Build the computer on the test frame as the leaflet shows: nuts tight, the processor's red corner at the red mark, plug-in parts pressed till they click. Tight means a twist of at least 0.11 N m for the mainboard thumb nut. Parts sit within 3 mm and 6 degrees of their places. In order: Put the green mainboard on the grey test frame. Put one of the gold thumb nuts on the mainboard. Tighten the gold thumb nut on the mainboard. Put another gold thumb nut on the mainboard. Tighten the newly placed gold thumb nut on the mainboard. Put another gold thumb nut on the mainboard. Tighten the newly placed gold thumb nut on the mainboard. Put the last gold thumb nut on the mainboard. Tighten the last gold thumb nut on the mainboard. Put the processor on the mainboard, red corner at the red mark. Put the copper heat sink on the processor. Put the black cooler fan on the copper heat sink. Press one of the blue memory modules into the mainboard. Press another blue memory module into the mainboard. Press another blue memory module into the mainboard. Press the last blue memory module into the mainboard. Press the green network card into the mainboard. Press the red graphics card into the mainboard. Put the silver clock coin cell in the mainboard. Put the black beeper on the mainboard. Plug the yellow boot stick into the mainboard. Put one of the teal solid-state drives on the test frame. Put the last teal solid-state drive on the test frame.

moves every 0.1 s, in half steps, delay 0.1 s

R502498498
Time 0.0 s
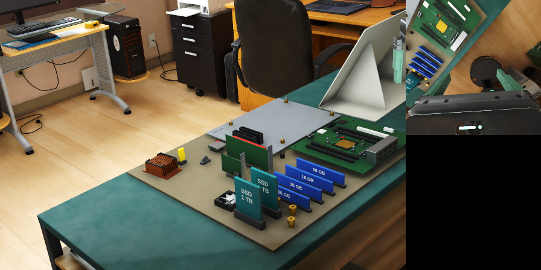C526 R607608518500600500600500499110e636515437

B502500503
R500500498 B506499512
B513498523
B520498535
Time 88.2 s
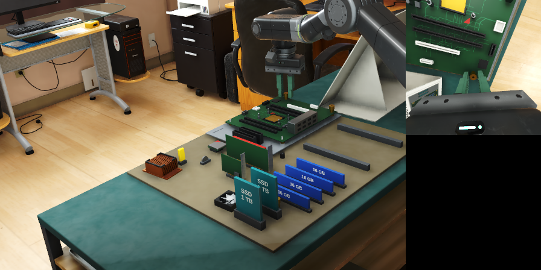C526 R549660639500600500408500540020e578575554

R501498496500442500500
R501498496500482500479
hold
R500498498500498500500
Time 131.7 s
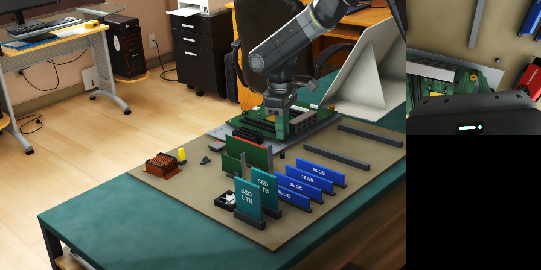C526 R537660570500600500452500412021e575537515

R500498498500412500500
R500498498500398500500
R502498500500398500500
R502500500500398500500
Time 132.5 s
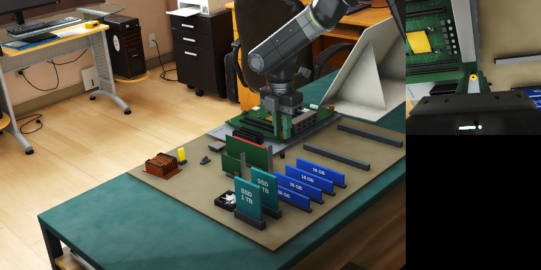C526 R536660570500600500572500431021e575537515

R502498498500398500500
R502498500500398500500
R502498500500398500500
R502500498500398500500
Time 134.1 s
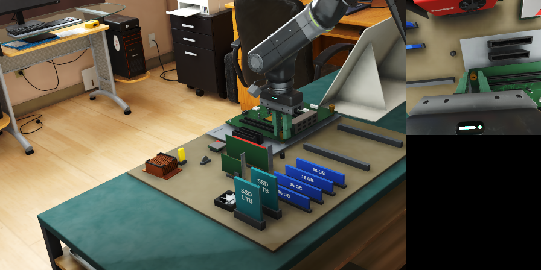C526 R536660570500600500428501569021e574537515

R502498498502398500500
R502498500502398500500
R500498500500404500500
R502498500500442500500
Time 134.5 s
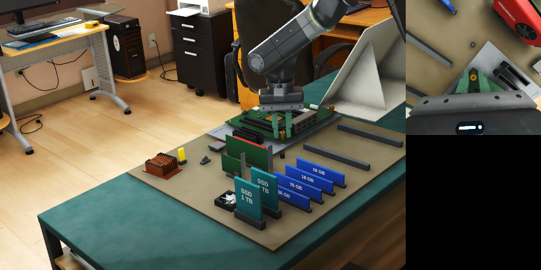C526 R537660570500600500400500498021e575537515

R502500498500482500479
hold
R500498498500500500500
hold
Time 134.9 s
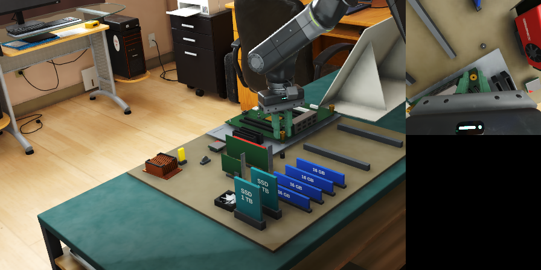C526 R537660570500600500404500472021e575537515

hold
hold
hold
R500498498500542500500
R500498498500586500500
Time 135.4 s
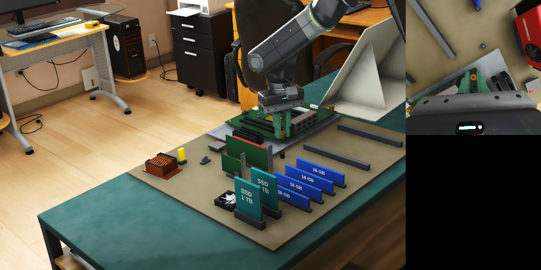C526 R537660570500600500403500476014e574537515

R502498498500602500500
R502498498500602500500
R502498498500602500500
R502498498500602500500
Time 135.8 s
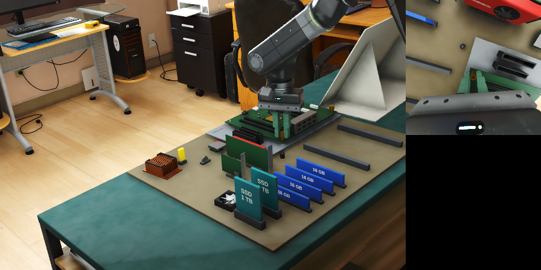C526 R536660570500600500413500550014e575537515

R502498498500604500500
R502498498500604500500
R502498498500602500500
R502498498500602500500
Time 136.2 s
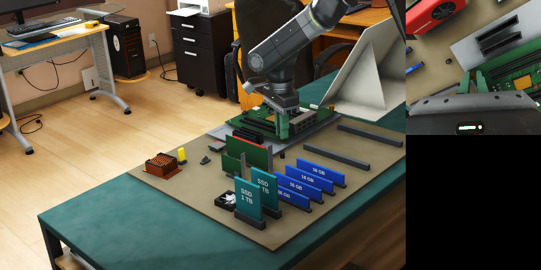C526 R536660570500600500475500597014e575537515

R502498498500602500500
R502498498500602500500
R502498498500604500500
R502498498500604500500
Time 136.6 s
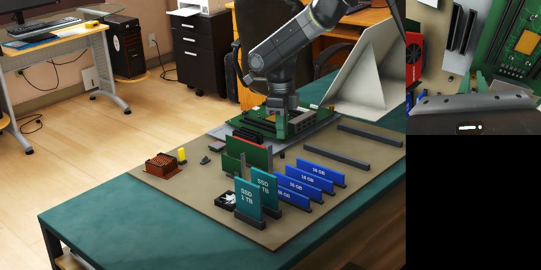C526 R536660570500600500550500586014e575537515

R502498498500602500500
R502498498500602500500
R502498498500602500500
R502498498500602500500
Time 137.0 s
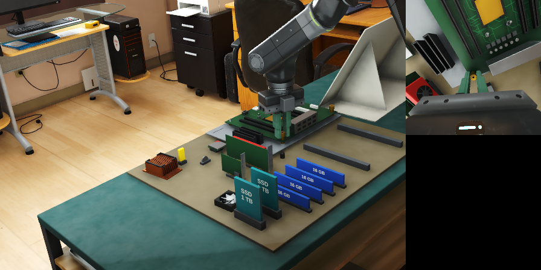C526 R536660570500600500597500526014e575537515

R500498498500604500500
R500498498500604500500
R500498498500602500500
R500498498500602500500
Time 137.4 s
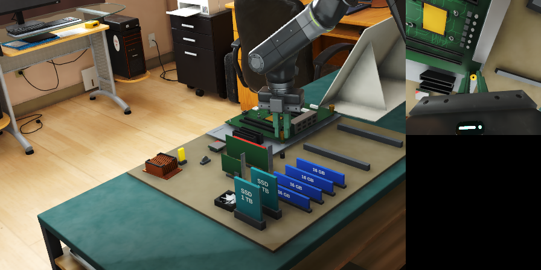C526 R537660570500600500586500449014e575537515

R500498498500602500500
R500498498500602500500
R500498498500602500500
R500498498500604500500
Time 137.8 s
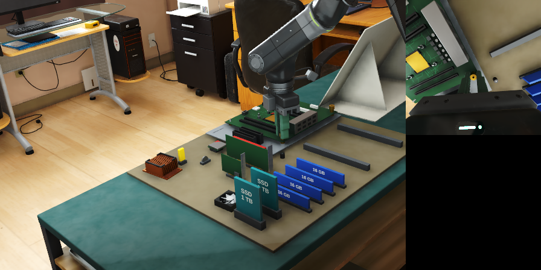C526 R537660570500600500526500403014e574537515

R500498498500604500500
R500498498500596500500
R500498498500560500500
R500498498500522500510
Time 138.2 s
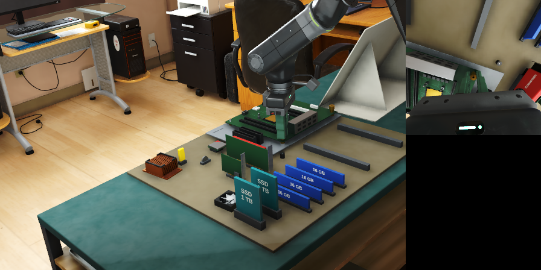C526 R537660570500600500455500411014e574537515

R500498498500504502507
R500498498500492502500
R500498498500454500500
R500498498500416500500
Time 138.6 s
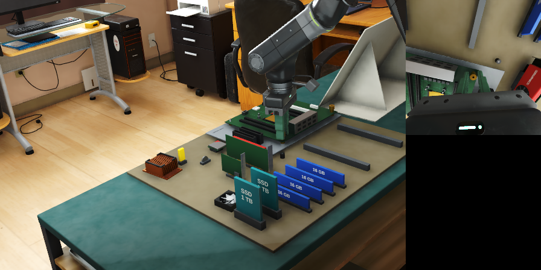C526 R536660570500600500458500409024e575537515

R502498498500400500500
R502498500500398500500
R502498500500398500500
R502500498500398500500
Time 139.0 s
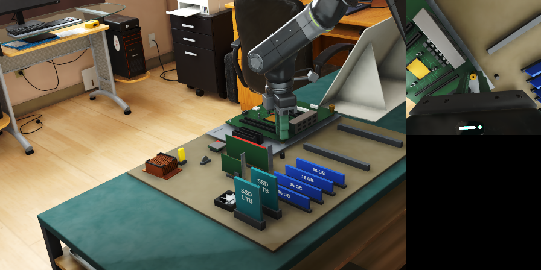C526 R536660570500600500531500405021e574537515

R502498498500396500500
R502498498500404500500
R502498498500442500500
R500498500500482500479
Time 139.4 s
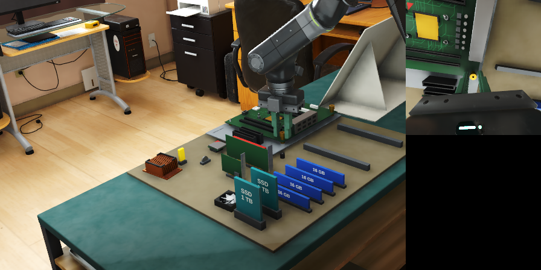C526 R537660570500600500586500449021e574537515

R500498500500498500500
R502500498500504500500
R502500498500532500500
R500498498500560500500
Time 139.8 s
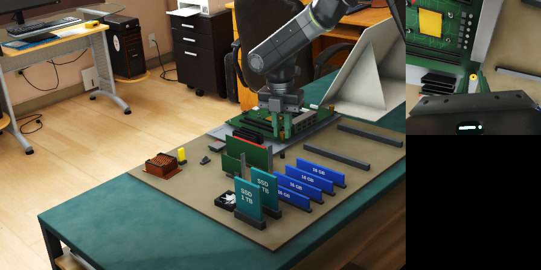C526 R536660570500600500585500448014e574537515

R502498498500574500500
R502498498500578500500
R502498498500578500500
R502498498500570500500
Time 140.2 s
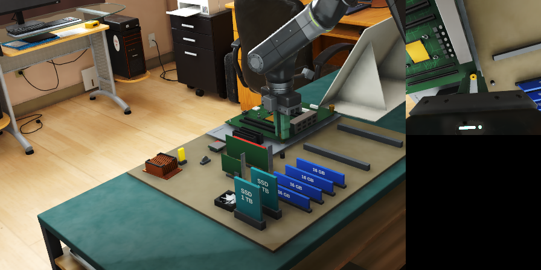C526 R536660570500600500545500411014e574537515

R502498498500544500500
hold
R500498498500504500500
hold
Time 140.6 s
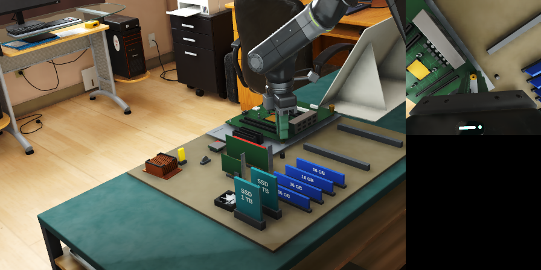C526 R537660570500600500521500402015e574537515

hold
R500498498500530502500
R500498498500560502500
R502498498500568500500
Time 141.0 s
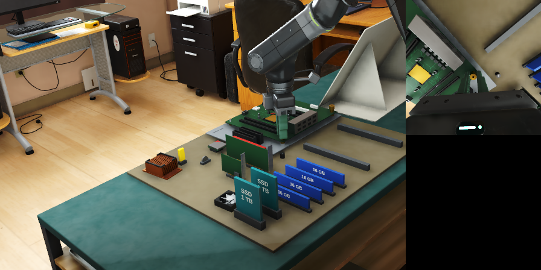C526 R536660570500600500505500400015e575537515

R502498498500564500500
R502498498500540500500
hold
hold
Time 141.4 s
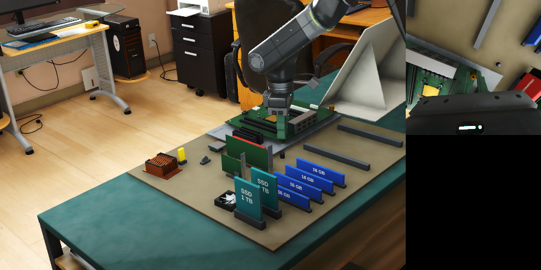C526 R537660570500600500468500405014e575537515

R500498498500500500510
R500498498500500500508
hold
hold
hold
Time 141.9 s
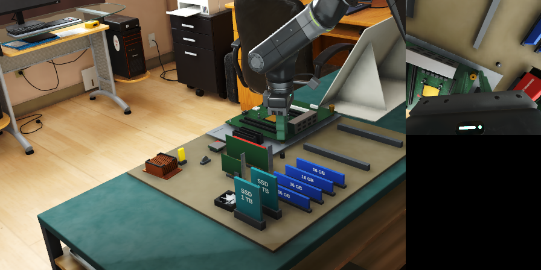C526 R536660570500600500468500405024e575537515

hold
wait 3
R502486498
R503468496
R500452488
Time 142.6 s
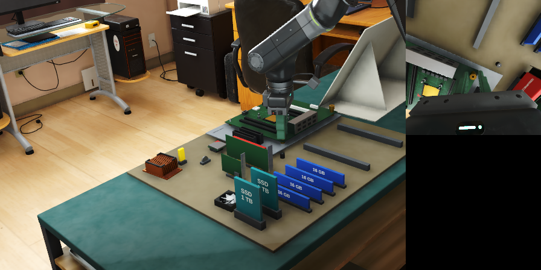C526 R536659570500600500468500405022e575536515

R498448475500498500500
R498460467500486500500
R496476465500472500500
R494486452500466500500
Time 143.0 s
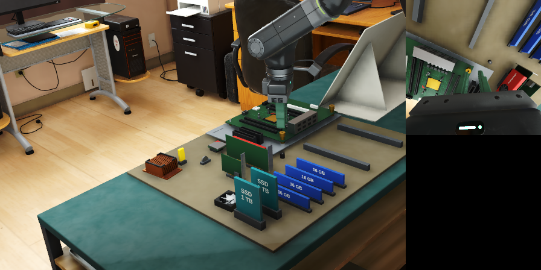C526 R536649566500600500473500404022e579531509

R494488438500464500500
R494488432500464500500
R492488432500462500500
R492488432500462500500
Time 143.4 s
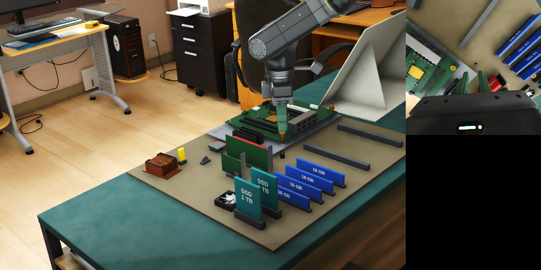C526 R534646553500600500500500400022e581527501

R494488430500464500500
R494488430498464500500
R494490430498462500500
R492488432500462500500
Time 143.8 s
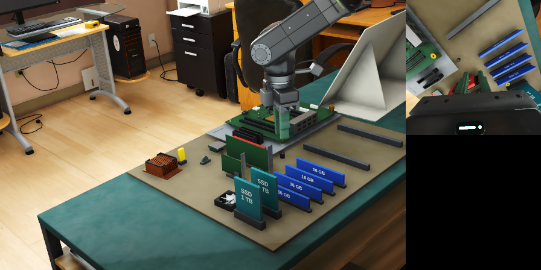C526 R532644538500600500528500404022e584523492

R494488432500464500500
R494488432500464500500
R493488434498464500500
R495490446498470500500
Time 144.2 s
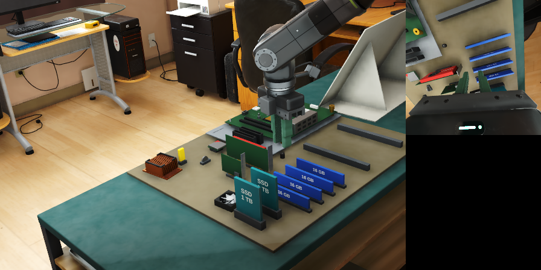C526 R530642523500600501554501416022e587520484

R498494463500480502500
R499496482500490502500
hold
hold
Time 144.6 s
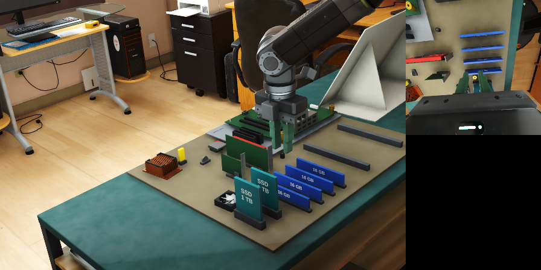C526 R529640514500600501567501426022e589519480

hold
hold
hold
R502500500
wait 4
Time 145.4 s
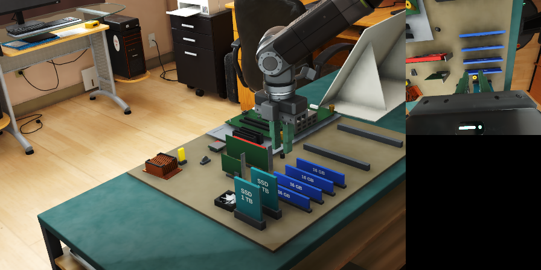C526 R529640515500600500567500426022e589519480

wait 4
R492498490
R479498480
R463500465
R453504457
R463516465
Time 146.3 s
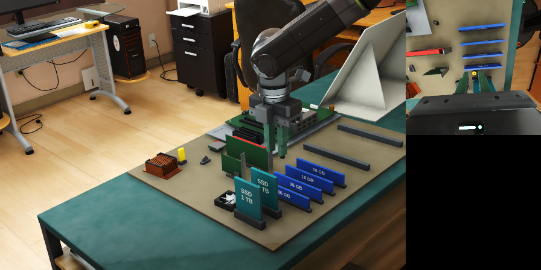C526 R525640510500600500567500426022e586520479

R479530480
R493538493
R500542498
R502542500
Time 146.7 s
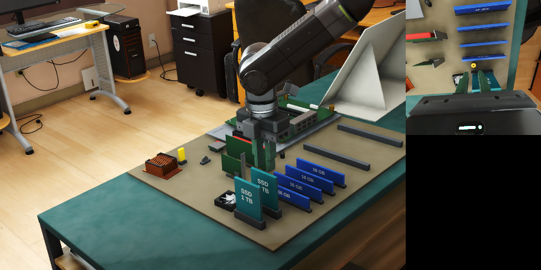C526 R519646505500600500567500426022e579523477

R502542500
R504542501
R504542501
R502540500
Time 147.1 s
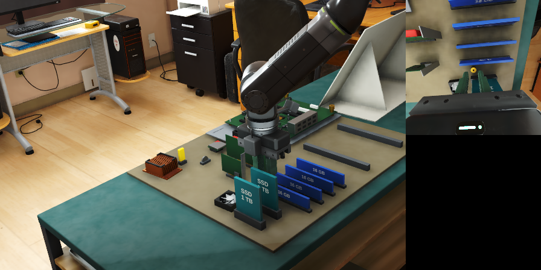C526 R519656505500600500567500426022e572527479

R502536500
R502524498
R502510498
R502502500
